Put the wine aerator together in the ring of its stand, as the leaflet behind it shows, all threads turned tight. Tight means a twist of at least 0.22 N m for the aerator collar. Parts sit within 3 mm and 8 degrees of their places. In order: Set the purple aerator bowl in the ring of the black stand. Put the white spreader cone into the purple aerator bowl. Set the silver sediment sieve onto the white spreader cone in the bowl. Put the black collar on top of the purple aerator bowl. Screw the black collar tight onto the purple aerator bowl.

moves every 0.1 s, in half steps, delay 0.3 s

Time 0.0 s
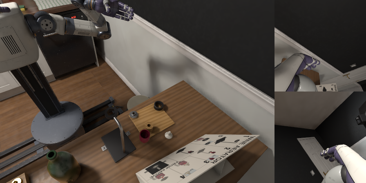C548 R404537365597495524520457412096t515488623i521606624m504606625r487607622l472604602e312601323 L483564431555504417419478446096t515512623i521394624m504394625r487393622l472396602e445623505

hold
B500500495
B500500481
B500500463
B500500446
B500500436
B500500433
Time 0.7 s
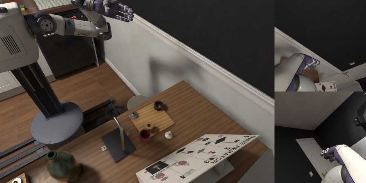C548 R400537361598495519515457411096t515488623i521606624m504606625r487607622l472604602e306601324 L482564423551503414416478450096t515512623i521394624m504394625r487393622l472396602e448623498

B500500438
B500500448
B500500463
B500500481
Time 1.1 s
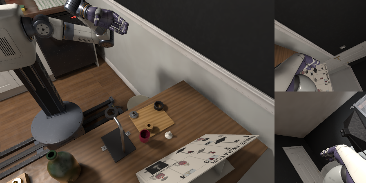C548 R382537347600495501499457410096t515488623i521606624m504606625r487607622l472604602e283601328 L474564393534504406409478466096t515512623i521394624m504394625r487393622l472396602e455623474

hold
hold
hold
hold
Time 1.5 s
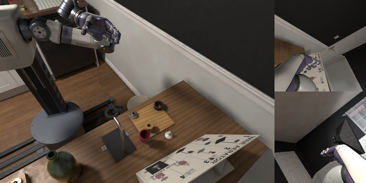C548 R374537343600495494492457410096t515488623i521606624m504606625r487607622l472604602e274601331 L470564382527504404406478472096t515512623i521394624m504394625r487393622l472396602e456623464

hold
hold
Li498500500m500513500r500505501
Li496500500m500539491r500528499l501515506
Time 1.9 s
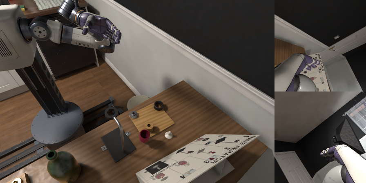C548 R375537343600495494493457410096t515488623i521606624m504606625r487607622l472604602e275601331 L470564383527503404406478472096t515512623i521394624m504394625r487393622l472396602e456623465

Li495500500m501556468r501560478l505546502
Lm502546454r502558452l507563477
Li498500500m502522460r504533448l506546454
Lr502507467l503517460
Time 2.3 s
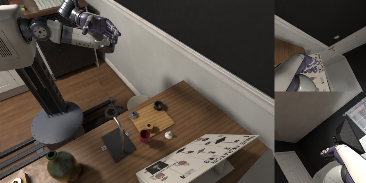C548 R375537343600495494493457410096t515488623i521606624m504606625r487607622l472604602e275601331 L470564383527503404406478472083t515512623i517394624m504434614r486427619l473416609e456623464

Ll501500479
Lr500500498
L504506498t500491501i500509501r500500499l501500497
L511522491504502500500t500493502i500506502l500500498
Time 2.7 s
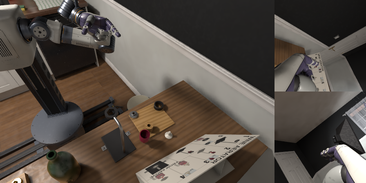C548 R375537343600495494493457410096t515488623i521606624m504606625r487607622l472604602e275601331 L470564383527503404406478472072t515512623i515395624m506456575r490460567l478461563e456623464

L521546484508504499500t500495501
L532568475514504499500t500495501i500505501
L541584468518506498500t500480502i500521502m500500498r500500498l500500498e471552517
L545592466522508498500t501466500i501535499m500500497r500500497l501500497e472544522
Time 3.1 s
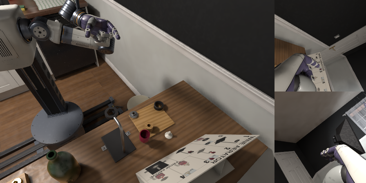C548 R375537343600495494493457410096t515488623i521606624m504606625r487607622l472604602e275601331 L473570380526507404406479473062t515505625i515400626m506456574r490460566l478461560e454628465

L545594466524510496500t500502499i500497499m500500501r500500501l501500500e474534524
L545594466526510496500t500497499i500501499m500501500r499500500l501500500e482520522
L545596464528510498500t499501498i499498498m500500502r500500502l500500502e490508519
L545594464528510498500t500504498i500496498e497498514
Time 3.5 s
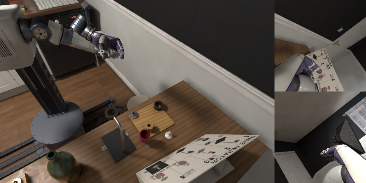C548 R375537343600495494493457410096t515488623i521606624m504606625r487607622l472604602e275601331 L481587374521520404404484476026t516482626i516426627m506456572r490460564l479461558e449637468

L545594462530512497500t500514499i500485499e503490512
L543594464530512497500e509482507
L543594462530510497500e514476501
L543596462528510496500t500503500e518472494
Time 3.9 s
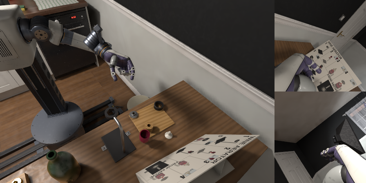C548 R375537343600495494492457410096t515488623i521606624m504606625r487607622l472604602e275601331 L491611366513541410402492482047t515496625i515410625m506456574r490460566l479461560e448637472

L543594462526510496500
L541594460526510498500
L539592459524508498500
L535590459522506498500
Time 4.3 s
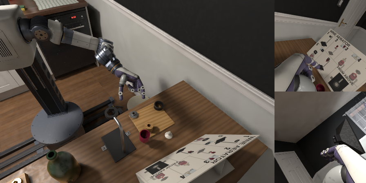C548 R375537343600495494492457410096t515488623i521606624m504606625r487607622l472604602e275601331 L500632358508558419401497489055t515501625i515406625m506456574r490460566l479461560e451632471

L529584463518506498500
L520562470512504497500
L508538479508502497500
L501518490e501502486
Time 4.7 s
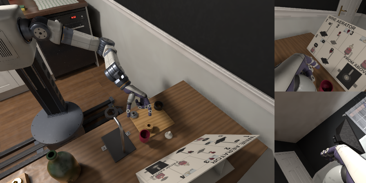C548 R375537343600495494492457410096t515488623i521606624m504606625r487607622l472604602e275601331 L506650350504569428400499494055t515501625i515406625m506456574r490460566l479461560e454631463

hold
hold
hold
hold
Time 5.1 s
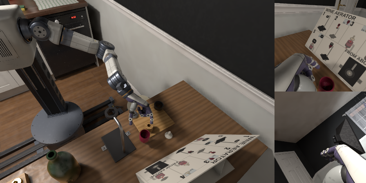C548 R375537343600495494493457410096t515488623i521606624m504606625r487607622l472604602e275601331 L507654348505571430400501494055t515501625i515406625m506456574r490460566l479461560e453632459

hold
L502498500
hold
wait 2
L506514496
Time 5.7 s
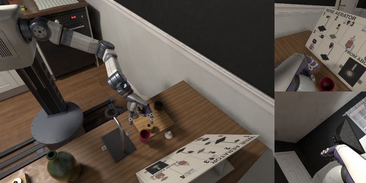C548 R375537343600495494493457410096t515488623i521606624m504606625r487607622l472604602e275601331 L507654348505571430400501494055t515501625i515406625m506456574r490460566l479461560e453632459

L511526489t500496500i500506500
L512540481
L514544479498500502500t500496500i500506500
L510542479t500496500i500503500
L507534483500500500500t500496500
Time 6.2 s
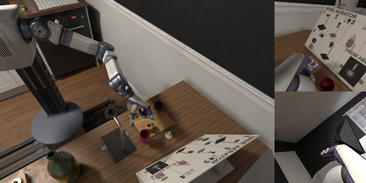C548 R375537343600495494492457410096t515488623i521606624m504606625r487607622l472604602e275601331 L509658346505571430400501494049t515498625i515410625m506456574r490460566l479461560e452635456

L501530484t500498500i500503500
L501526486t500494500i500508500m500500498r500500498l500500498
L501516490t500491500i500511500m499500500r499500500l500501500
Lt500490500i500512500m500500501l500500501
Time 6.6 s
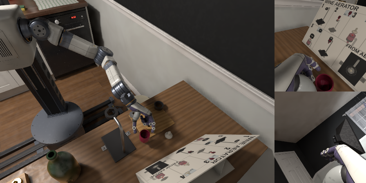C548 R375537343600495494493457410096t515488623i521606624m504606625r487607622l472604602e275601331 L510666343504571429400500494044t515494625i515414625m506456574r490460566l479461560e450639451

L500502500t500490500i500505500m500500501r500500501l500500501
Lt500496500i499500500
Lt500499499i500504499m500500499
Lt500496499i501511498m500500497r500500497l501500497
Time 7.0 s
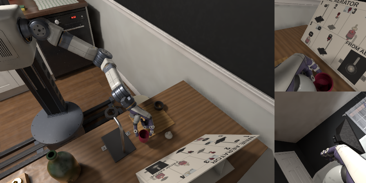C548 R375537343600495494493457410096t515488623i521606624m504606625r487607622l472604602e275601331 L511668341504571429400500494030t515486625i515424626m506456574r490460566l478461560e449640450

Lt501493499i502513498
Lt501490499i501510499m500500497r500500497
L500496500t501487499i501511499m500500497r500500497l501499497
L500480500t501488499m500500497
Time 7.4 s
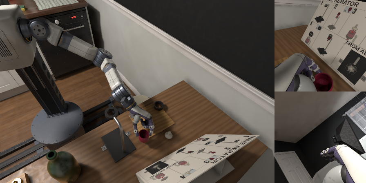C548 R375537343600495494493457410096t515488623i521606624m504606625r487607622l472604602e275601331 L511668341504571429400500494030t515486624i515426625m506456572r490460564l479461558e449640450

L500460502m500500497r500500497
L501432506t500490499i501511498m500500497r500500497l500500498e519468510
L501410508e523458510
L501396512500498500500m500500497r500499497l500500498e525454510
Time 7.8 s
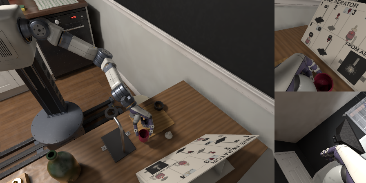C548 R375537343600495494493457410096t515488623i521606624m504606625r487607622l472604602e275601331 L511665341504571429400500494029t515485624i515426626m506456568r490460561l479460555e450639450

L499394516500498502500m500500497l500499498e523456508
L496394518500496502500t501490499i501510498e521456508
L491394517m500499498r499499499e519456506
L483396517500496502500e516458503
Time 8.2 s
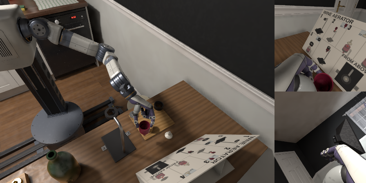C548 R375537343600495494493457410096t515488623i521606624m504606625r487607622l472604602e275601331 L511645344505571429400500493029t515486624i515426626m506456565r490459557l479460552e455630452

L477398516
L467402513502498502500r500498499l500499499
L459404510502496502500
L446408505
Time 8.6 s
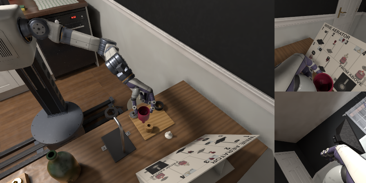C548 R375537343600495494493457410096t515488623i521606624m504606625r487607622l472604602e275600331 L507621348506571430401498490030t515486624i515426625m506455563r490458557l478459552e458621453

L438416497500498502500
L427426490500498502500
L418440485
L412464477502498502500
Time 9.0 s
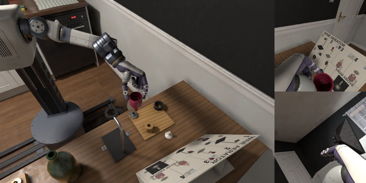C548 R375537344600495494493457410096t515488623i521606624m504606625r487607622l472604602e275601331 L495602348507571430401498488030t515486624i515426625m506455563r490457556l478458551e460617448

L418490475e494504450
L444514481e494510474
L471528490500500500500e496512498
L492524497
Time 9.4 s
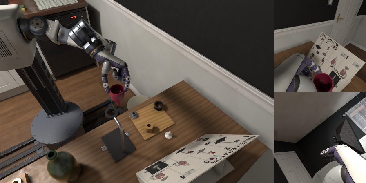C548 R375537343600495494492457410096t515488623i521606624m504606625r487607622l472604602e275601331 L480596345508572431401497486030t515486624i515426625m506455563r490457556l478458551e459616436

hold
hold
hold
hold
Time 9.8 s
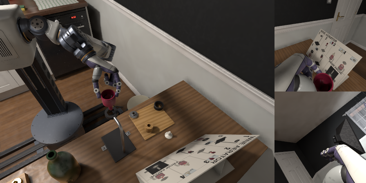C548 R375537344600495494493457410096t515488623i521606624m504606625r487607622l472604602e275601331 L476600344508572431401497486030t515486624i515426625m506455563r490457556l478458551e459618436

hold
L500514500t501483497i502516496m500500501r500500501l500500501
L500530500500502500500t501475495i503524494
L500540500498502504500
L500540500495500506500t502474494i503525493m500500499r500500499
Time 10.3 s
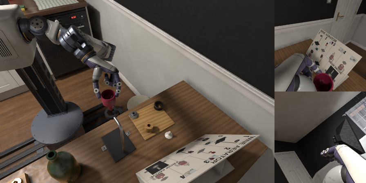C548 R375537343600495494493457410096t515488623i521606624m504606625r487607622l472604602e274601331 L476600344508572431401497486030t515486624i515426625m506455563r490457556l478458551e459618437

L500536500496498504500l501500499
L500532500
L500522500500502500500
L500512500500508500500
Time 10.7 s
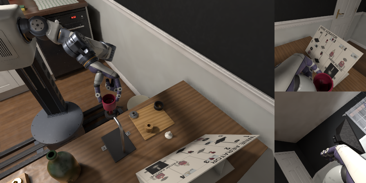C548 R375537343600495494493457410096t515488623i521606624m504606625r487607622l472604602e274601331 L476609343505571429401494486028t514485624i515427625m506455563r490457556l478458551e458622441

L502504500500516500500
L504502500500524500500t502476495
L504500500500526500500e507484536
L502500500500528500500
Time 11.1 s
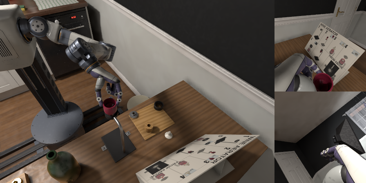C548 R375537343600495494493457410096t515488623i521606624m504606625r487607622l472604602e274601331 L476612343503571429401494490028t515485624i514427625m506455563r490457556l478458551e458622445

L502498498500528500500t502477496i504523494
L504498498500528500500
L504500498500528500500
L502500500500528500500
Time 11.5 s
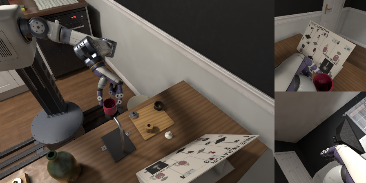C548 R375537343600495494493457410096t515488623i521606624m504606625r487607622l472604602e275601331 L476612343489571430401494509029t515485624i515427625m506455563r490457556l478458551e459620451

L502500500498528500500t502475495i502525493
L504498498498526500500
L504500498500526500500
L504500498500528500500
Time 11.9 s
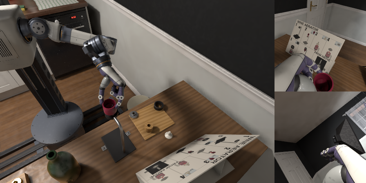C548 R375537343600495494493457410096t515488623i521606624m504606625r487607622l472604602e275601331 L476612343475571434404494529029t514485624i516427625m506455563r490457556l478458551e459619455

L502500498500528500500
L502498498500528500500
L502498498500526500500
L502500498500526500500
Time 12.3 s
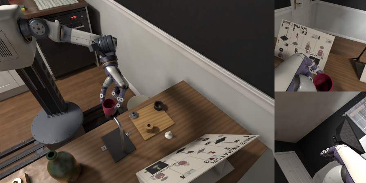C548 R375537343600495494493457410096t515488623i521606624m504606625r487607622l472604602e275601331 L476612343461571441413494549029t514485624i515427625m506455563r490457556l478458551e459619455

L500502496500528500500t503476496i503524494
L502500496500528500500
L502498498500528500500
L502500498500528500500
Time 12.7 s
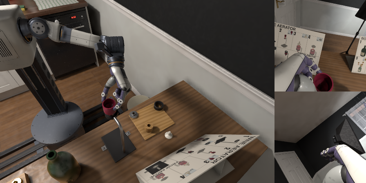C548 R375537343600495494493457410096t515488623i521606624m504606625r487607622l472604602e275601331 L476612342452571448423494563029t514485624i515427625m506455563r490457556l478458551e459619451

L502500496500528500500t501477496i502522494
L502500496500526500500t501478496
L500500496500526500500i502521494
L500500498500526500500t502479496i503521495
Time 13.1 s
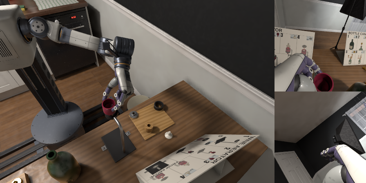C548 R375537343600495494493457410096t515488623i521606624m504606625r487607622l472604602e275601331 L476612342442571459437494578029t515485625i516427626m506455563r490457556l478458551e459619445

L500500498500516500500i503520495
hold
hold
L500498502500500500500t501477496i503521495
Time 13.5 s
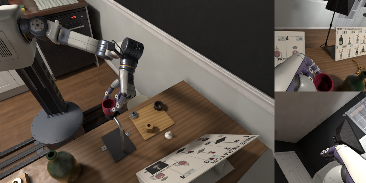C548 R375537343600495494492457410096t515488623i521606624m504606625r487607622l472604602e275601331 L476612342436571470453494588029t515485625i515427625m506455563r490457556l478458551e459619438

Li503522494
L500502500
L500504500
L500508500
L500512500
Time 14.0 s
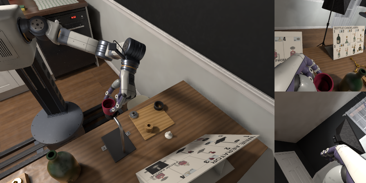C548 R375537343600495494493457410096t515488623i521606624m504606625r487607622l472604602e275601331 L476612342436571471454494588029t515485625i515427625m506455563r490457556l478458551e459619438

L500514500
L498516498
Lt499476495i503523494
L500500498t498475495i503524494
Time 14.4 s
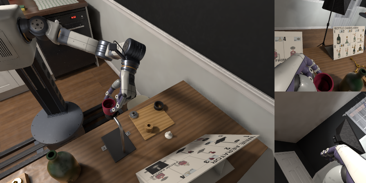C548 R375537344600495494493457410096t515488623i521606624m504606625r487607622l472604602e275601331 L476613342436571470453495588029t516485625i515427625m506455563r490457556l478458551e459619439

hold
Li503524493
hold
hold
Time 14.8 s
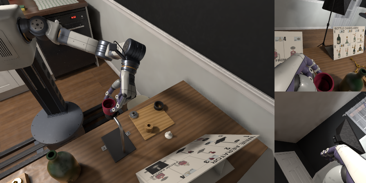C548 R375537344600495494493457410096t515488623i521606624m504606625r487607622l472604602e275601331 L476612342436571471453494588029t515485624i515427626m506455563r490457556l478458551e459619438

hold
hold
L498502500500498500500
L500502500
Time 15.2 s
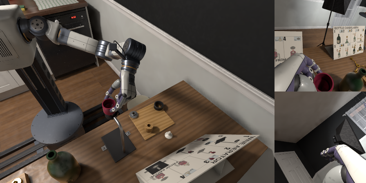C548 R375537344600495494493457410096t515488623i521606624m504606625r487607622l472604602e275601331 L476612342436571471453494588029t515485624i516427626m506455563r490457556l478458551e459619438

L502504500498500500500
L502506500498500500500
L502506500500494500500
L502508502500484500500
L500508502500476500500
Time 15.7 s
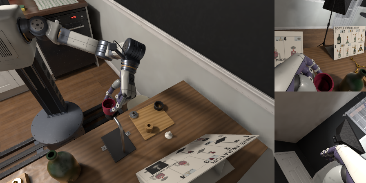C548 R375537344600495494493457410096t515488623i521606624m504606625r487607622l472604602e275601331 L476612342436570470453495588029t515485624i516427626m506455563r490457556l478458551e459619439

L500506504500472500500
L498506502500472500500
L498506502500472500500
L498506502500472500500
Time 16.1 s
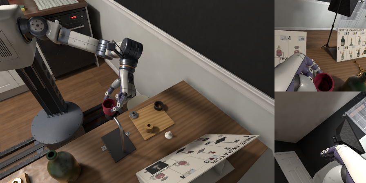C548 R375537344600495494493457410096t515488623i521606624m504606625r487607622l472604602e275601331 L477613342440570462443495582029t516485624i516427626m506455563r490457556l478458551e459620445

L498506502500472500500t500474495i502525493
L498506502500472500500
L498506502500472500500
L496506502502472500500
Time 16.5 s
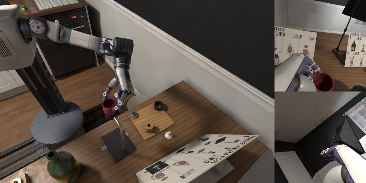C548 R375537344600495494493457410096t515488623i521606624m504606625r487607622l472604602e275601331 L477613343449570449426495567029t516485624i516427626m506455563r490457556l478458551e459620452

L496506502502472500500t500475495i502524493
L496506502500472500500
L496506502500472500500
L496506502502472500500t500476495
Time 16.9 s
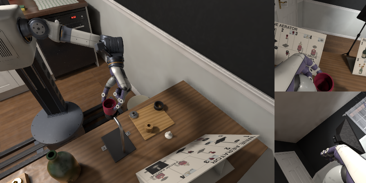C548 R375537344600495494493457410096t515488623i521606624m504606625r487607622l472604602e275601331 L477613343459570441415495553029t516485624i516427626m506455563r490457556l478458551e459618456

L496506500502472500500
L496506500502472500500
L496506500500470500500
L496506500500470500500t499477496i503523494
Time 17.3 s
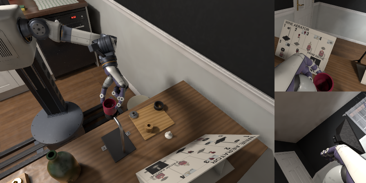C548 R375537344600495494493457410096t515488623i521606624m504606625r487607622l472604602e275601331 L477613343471570434407495535029t516485624i515427625m506455563r490457556l478458551e459618457

L496506500502472500500
L496508500502472502500
L496508500500472502500
L496506500500472500500t498478496i503522494
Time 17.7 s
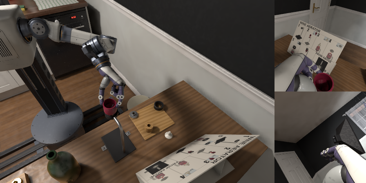C548 R375537344600495494493457410096t515488623i521606624m504606625r487607622l472604602e275601331 L477613343486570430401495516029t516485624i515427625m506455563r490457556l478458551e459619453

L496506500502472500500
L496506498502474500500
L496504498500484500500
L498498500500492500500
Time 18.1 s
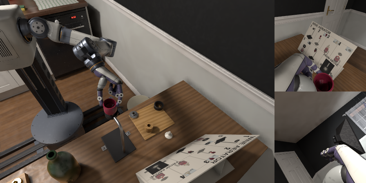C548 R375537344600495494492457410096t515488623i521606624m504606625r487607622l472604602e275601331 L476613344499570428400495496029t515485624i515427625m506455563r490457556l478458551e459622447

Lt503478496
hold
hold
hold
